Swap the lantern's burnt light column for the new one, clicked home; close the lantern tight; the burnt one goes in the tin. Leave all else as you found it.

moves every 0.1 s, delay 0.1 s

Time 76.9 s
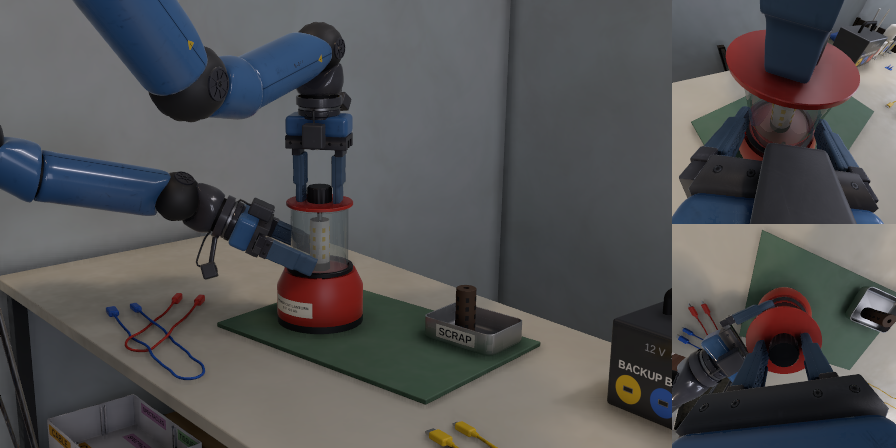C515 R494589628500600500597500478047e455535559 L492612627591542498497502400094e372559596

R502500501499446500500
R502500501500445500500
R501501501500445500500
R501501501500446500500
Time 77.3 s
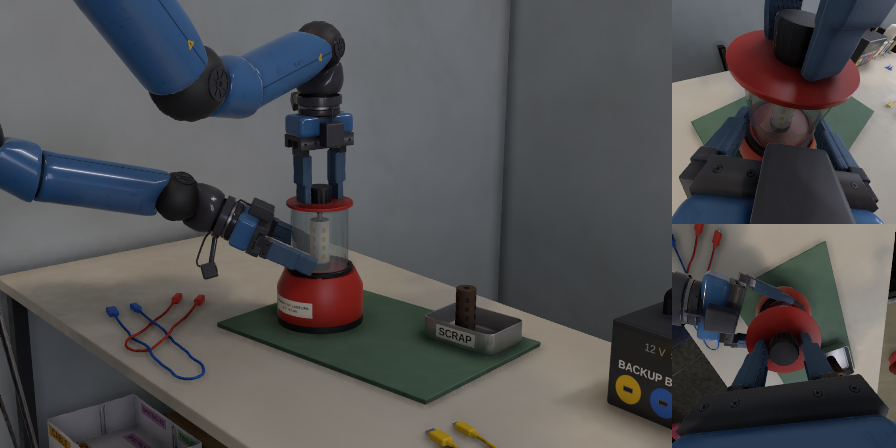C515 R494589628500600500578500562047e455535559 L492612627591542498497502400094e372559596

R501501501499446501500
R501501501499446501500
R501501501500446500500
R502501501500445500500
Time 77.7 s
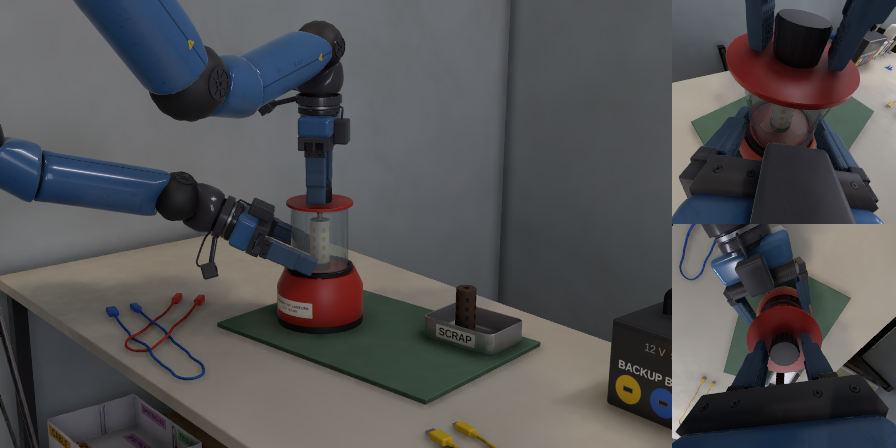C515 R494589628500600500506500600047e455535559 L492612627591542498497502400094e372559596

R502501501500445500500
R501501501500446500500
R501502501499446500500
R501501502499446500500
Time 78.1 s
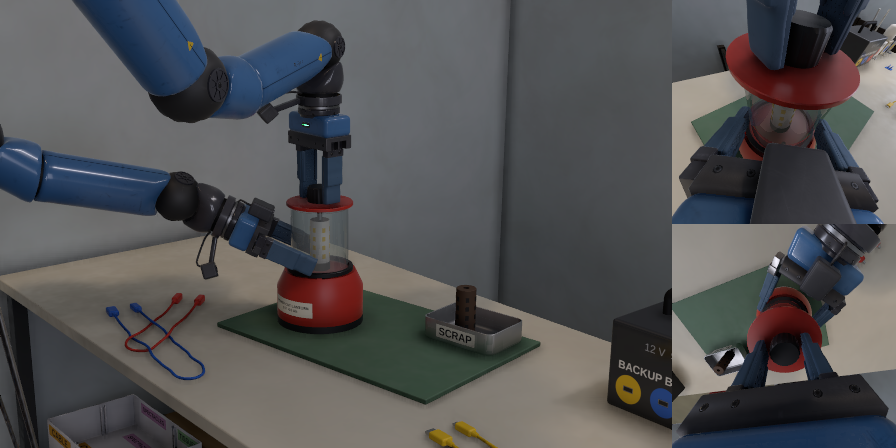C515 R494589628500600500438500578047e455535558 L492612627591542498497502400094e372559596

R501501502500446500500
R501501501500446500500
R502501501500446500500
R502501501500446500500
